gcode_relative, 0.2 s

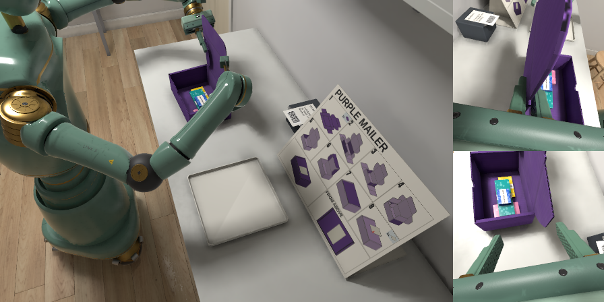R 625 -213 179, 16 65 -74, 97 5 25, 85. L 638 55 186, 9 -83 -56, -100 -6 -8, 9. Base. Camera 393 -888 828, 20 59 -79, 95 -32 0

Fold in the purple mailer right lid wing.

T1 G91 G1 X-13.8 Y7.7 Z-0.7 A0.9 B-0.4 C-0.1 S84.9
T2 G91 G1 X0.0 Y0.0 Z0.0 A0.0 B0.0 C0.0 S4.3
